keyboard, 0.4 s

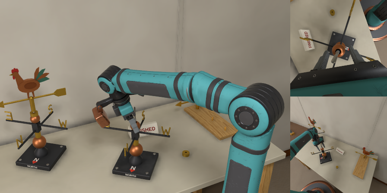R -51 787 1194, 33 94 9, 26 -1 -96, 64. Camera 992, 0 48 88, 100 1 0

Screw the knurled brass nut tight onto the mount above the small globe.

> d44 r41 w9 k1 e6 j5 x8
